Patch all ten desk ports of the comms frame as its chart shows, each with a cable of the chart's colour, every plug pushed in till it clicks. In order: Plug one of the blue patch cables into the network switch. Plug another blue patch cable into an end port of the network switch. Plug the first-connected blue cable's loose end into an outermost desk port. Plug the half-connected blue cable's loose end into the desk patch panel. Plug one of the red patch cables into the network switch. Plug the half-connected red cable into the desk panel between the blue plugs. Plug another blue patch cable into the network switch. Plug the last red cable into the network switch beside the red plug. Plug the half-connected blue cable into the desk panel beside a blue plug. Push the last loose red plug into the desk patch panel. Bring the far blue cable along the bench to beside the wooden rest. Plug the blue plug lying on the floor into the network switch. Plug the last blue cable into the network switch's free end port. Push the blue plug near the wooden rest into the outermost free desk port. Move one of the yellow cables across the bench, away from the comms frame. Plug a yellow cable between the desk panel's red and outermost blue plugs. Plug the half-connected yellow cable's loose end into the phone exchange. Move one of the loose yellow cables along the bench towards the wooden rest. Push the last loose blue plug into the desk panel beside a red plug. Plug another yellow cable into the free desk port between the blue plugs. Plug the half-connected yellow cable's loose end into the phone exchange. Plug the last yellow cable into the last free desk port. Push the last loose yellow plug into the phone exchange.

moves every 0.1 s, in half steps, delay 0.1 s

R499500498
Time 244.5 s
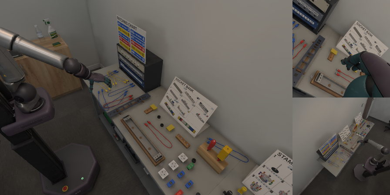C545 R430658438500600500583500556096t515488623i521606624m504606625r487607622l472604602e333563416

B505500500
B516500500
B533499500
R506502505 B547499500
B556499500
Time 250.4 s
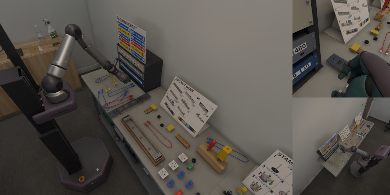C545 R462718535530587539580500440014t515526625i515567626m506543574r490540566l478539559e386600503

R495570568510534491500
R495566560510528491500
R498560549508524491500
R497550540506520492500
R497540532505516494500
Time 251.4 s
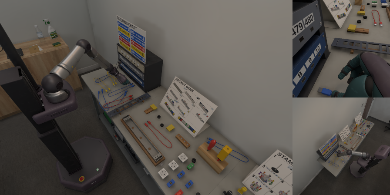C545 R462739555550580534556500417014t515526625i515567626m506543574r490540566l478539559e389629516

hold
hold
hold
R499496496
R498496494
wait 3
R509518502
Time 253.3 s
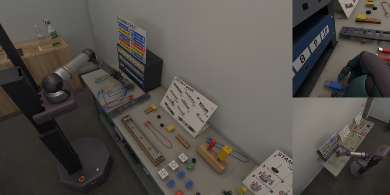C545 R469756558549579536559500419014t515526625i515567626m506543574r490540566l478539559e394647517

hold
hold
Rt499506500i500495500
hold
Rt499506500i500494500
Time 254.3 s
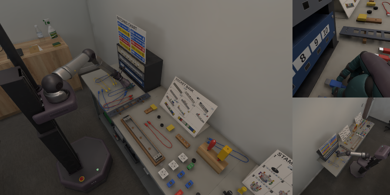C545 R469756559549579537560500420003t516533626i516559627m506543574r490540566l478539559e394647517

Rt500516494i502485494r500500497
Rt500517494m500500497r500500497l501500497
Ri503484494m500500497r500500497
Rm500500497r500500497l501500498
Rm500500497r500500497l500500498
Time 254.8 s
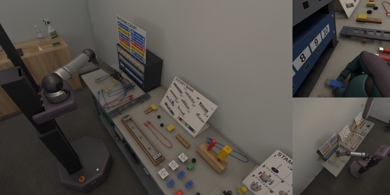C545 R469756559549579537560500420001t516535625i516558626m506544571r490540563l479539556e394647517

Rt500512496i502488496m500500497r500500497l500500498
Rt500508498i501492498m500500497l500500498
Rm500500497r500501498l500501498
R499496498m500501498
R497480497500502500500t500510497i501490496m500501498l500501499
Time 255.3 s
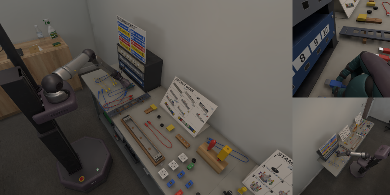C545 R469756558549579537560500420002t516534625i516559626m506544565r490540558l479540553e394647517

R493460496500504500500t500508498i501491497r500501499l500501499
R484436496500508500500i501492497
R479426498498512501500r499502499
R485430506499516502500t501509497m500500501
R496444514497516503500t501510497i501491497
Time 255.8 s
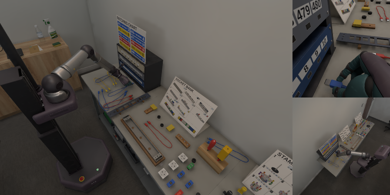C545 R466746558550580534556500417003t516534625i516558626m506545564r490542557l478541552e393639516

R509468518499512502500t501511497i502490497m500500499
R517486516t500508498i501492498m500500499
R513498509
Ri501491497m500500501
Rt501508498
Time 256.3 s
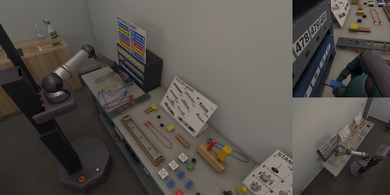C545 R468741562551581529550500413003t516534625i516559626m506545564r490543557l478541552e395638515

hold
hold
R509498504502500501500e504510501
R515500510504498505500e508510498
R520498513
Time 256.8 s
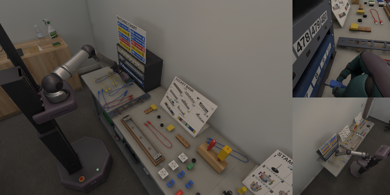C545 R469741562551581530550500413003t516534625i516558626m506545565r490543557l478541552e395638515

R515498510
R512498507
R507498504
R505498503
R502498499502500499500
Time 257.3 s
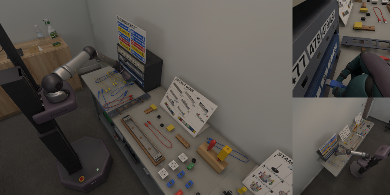C545 R472741564549581531551502414003t516534625i516558626m506545565r490543557l478541552e397641515

hold
Rt502511497i501491497
Rt502512496i501489496m500500499
Rt503516495i503485495
Rt504524490i505477490
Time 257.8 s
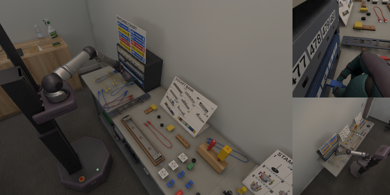C545 R472741565549581531551503414002t516535625i516559626m506545564r490543557l478541552e397641515

Rt505532485i507468484
Rt505532485r500500499
R501498498t504529487i506471486m500500499l500501499
R504498501t505532485i507468484
R507498504r500501499
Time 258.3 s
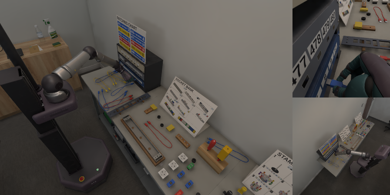C545 R472741565549581531551503414001t516536624i516558626m506545563r490542556l478542551e397641515

R509498508
R511498509i507468483
R512498511
R512498511
R512498513
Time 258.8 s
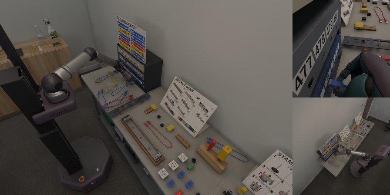C545 R473741566549581531550502414000t515536624i516559626m506545563r490543556l478542551e398643514

R515500514
R517500516
R518500518t505531485
hold
hold
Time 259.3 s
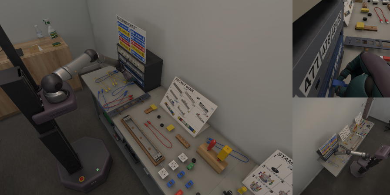C545 R475741567549581530550502413000t511539623i515561626m506545563r490543556l478542551e399646514

hold
hold
R503498503500498500500t504515495i503481494
R501496496500500500500t501500500i500499500
R500496494t500498500i500502500
R498494492t501496500i500503499
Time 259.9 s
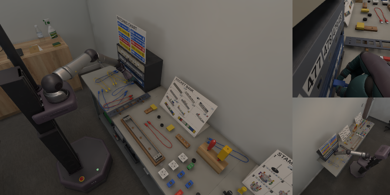C545 R475741567549582530550502413001t511538623i515563627m506545563r490543556l478542551e399646514

R485480486t502490500i500507499m500500502r500499502l500499501
R470460475500498500500t504489501i500506499m500497504r500496504l501497503
R450450456500492500500t503492501i500502500m500499507r500499505l500499503
R439456434499486498500t502497501i500499500m500500506r500499503l500500504e455388496
R436480410499476498500m500500503r500500502l501499505e443396496
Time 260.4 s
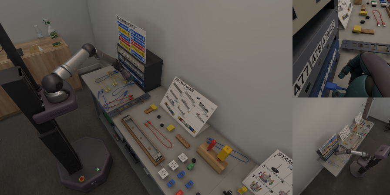C545 R470735563549581532552502415015t514526624i515569626m506543569r490541560l478540554e397635514

R442500396501468498500m500500502r500500502l501500503
R453518389499460498500m500500502r500500502l500500502
R460522393499458498500m500500502r500500502l500500502
R468522403499462498500m500500502r500500502
R471518415500466500500m500500502r500500502
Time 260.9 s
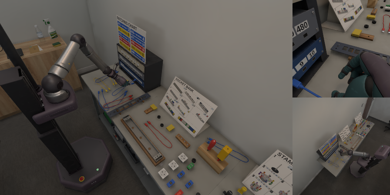C545 R459736542541580544573500431014t515526624i515568626m507543572r490541564l478540559e383619514

R475518422500470500500r500500502
R478522423499472498500
R479526427501472498500
R480530437502474499500
R479532450502476501500
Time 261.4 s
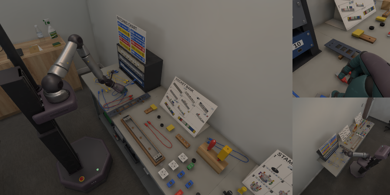C545 R453741526531580551586499449014t515526624i515568626m507543574r490541566l478540559e377621517

R483530463502482499500
R486524473502488499500
hold
hold
hold
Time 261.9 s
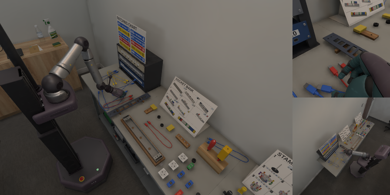C545 R450746520525579555591500458014t515526624i515568626m507543574r490541566l478540559e387624515

R506514505500492500500t501503500i500496500
R510528512500488500500t501506499i501493498
R513542515500486500500t500501500i500498500
R510542514500490500500t499500500
R507536510500494500500t499499500e510540505
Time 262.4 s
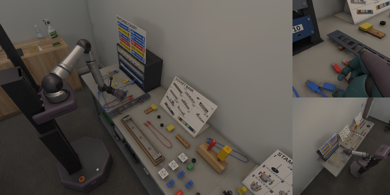C545 R452752522522580557594500465010t515529624i515565626m507543574r490541566l478540559e391630515

R503526510e504530505
R503516512e497518505
R504506515e497510503
R504502515e493504504
R503500512t500500501e493502504
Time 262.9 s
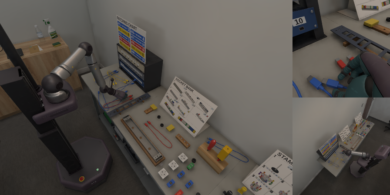C545 R453756525521579557594500466010t515529624i515565626m507543574r490541566l478540559e392634516

R502500506e495504504
Re500502500
Rt500499500
hold
hold
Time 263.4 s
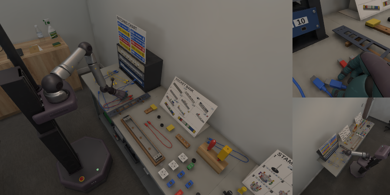C545 R453756526521579557594500466009t515530625i515565626m507543574r490541566l478540559e391634516

Rt499505500i500493500
hold
Ri501493500
Rt499505500i501493500
Rt500504499i501494498
Rt500510496i501489495m500501498r500500498l501500498
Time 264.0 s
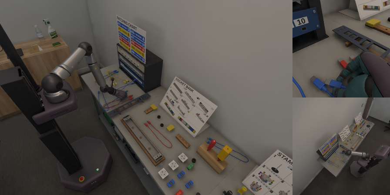C545 R453756526521579557594500466003t516533625i516559627m507543574r490541566l478540559e391634516

Rt501516494i503484493m500500497r500500497
Rm500500497r500500497l501500497
Rt500511497i502490497m500500497r500500497
Rt500506498i501494498m500500497r500500497l500500498
Rt500507498m500500497r500500497l500500498
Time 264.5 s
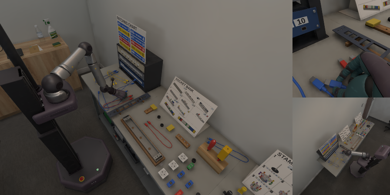C545 R453756526521579557594500466002t516534624i517558626m507543570r490540562l479540556e391634516

Ri500493498m500500497r500500497l500500498
Rm500500497r500501498l500501498
hold
R499496498
R499480496m500501499r500501499l500501499
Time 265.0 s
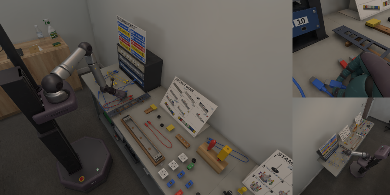C545 R453756526521579557594500466003t516533624i516558626m507544566r490541559l479540553e391634516

R499460496500504500500
R506452500500514500500
R515456508500528500500e447472511
R520468511500538500500
R519474515500544500500i501492497
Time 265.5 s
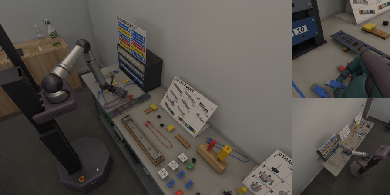C545 R454749526525580555591500459003t515534624i516558626m507545565r490542558l478541552e388628516

R518480513500546500500t501509498i502490497m500500499r499501499e429512521
R517480516500546500500t501511497i502489496l500500499e463502509
R520480519500546500500t501513496i502488496m500500498
R527480521499546502500t501511496i502490496r500501499
R541478527499544502500t501509497i501491497
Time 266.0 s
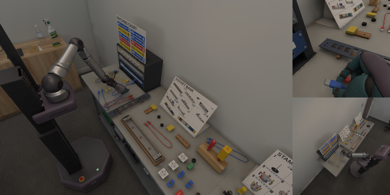C545 R459744530542579544573499432003t515534624i516558626m507545564r490543557l478542552e376627519

R556476536499540502500t501507498i501493498
R567478545499530502500m500500501
R570482546499520502500r500499501
R565490544501512502500l501500501e550532487
R555496538m500500501e535534492
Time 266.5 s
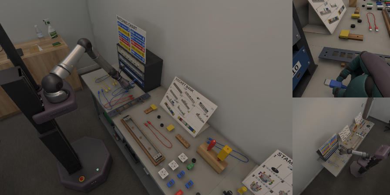C545 R471740538550581531553500415003t515534624i516558626m507545563r490543557l478541551e394626513

R542502529
R531504520
hold
hold
hold
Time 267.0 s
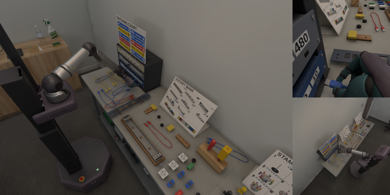C545 R481741544551581530550500414003t515534624i516558626m507545564r490542557l479541552e400632512

R499498498
hold
hold
R508500506499504504500
R516500512498506509500
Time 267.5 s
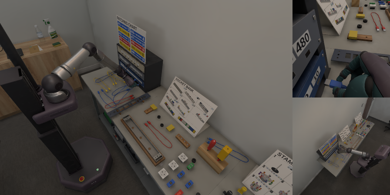C545 R481741545551581530551500414003t515534624i516558626m507545564r490542557l479541552e400632512

R518500513498506509500
R515498510500504506500
R512498505
R510498505
hold
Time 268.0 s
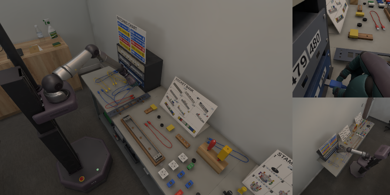C545 R484741547548583528547502412003t515534624i516558626m507545564r490542557l479541552e405636510

hold
hold
Rt502509498i501490497
Rt502513496i502486495
Rt503522492i504478491
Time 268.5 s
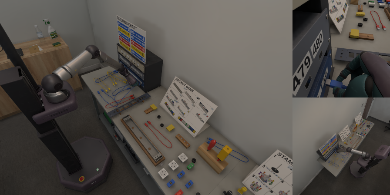C545 R484741548548583527547502412003t515534624i516558626m507545564r490542557l479541552e405636510

Rt505529487i506471485m500500499r500500499l500500499
Rt505531486i507469484r500501499
hold
R504496501
R507498504i506470484r500500499
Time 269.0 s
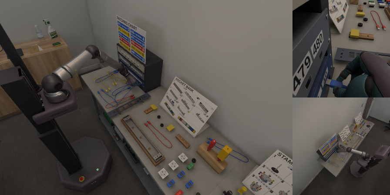C545 R484741548548583528547502412001t515535624i516558626m507545564r490543557l478541551e405636510

R509498508
R511498509
R512498511
R512498511
R512498513
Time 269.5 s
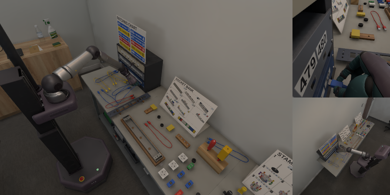C545 R486741549548583527547502412001t514536624i516558626m507545564r490543556l478541551e406637509

R515498514
R515500516
R516498518t508528487m500500499
Rt505528487i506467483
hold
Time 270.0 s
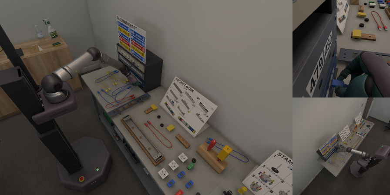C545 R487741550548584526547501412000t513538623i515560626m507545563r490543556l478541551e407640509

R508500512
hold
R507500510
R507500508t505517493i504477490
R502498501500498500500t502504499i501494499
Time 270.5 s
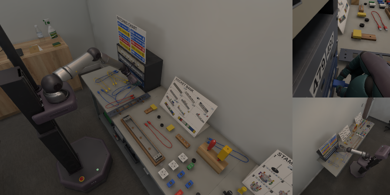C545 R488741550548584526546501411000t510539622i516560626m507545563r490543556l478541551e407640509

R500496494500500500500t500498500i499501500
Rt500495500i497502499
R495492491t501493501i498505499m500500501r500500501l500500501
R486476487t504489502i498507499m500499506r500498504
R473454485t504492502i499504500m500498507r500499503l501498505
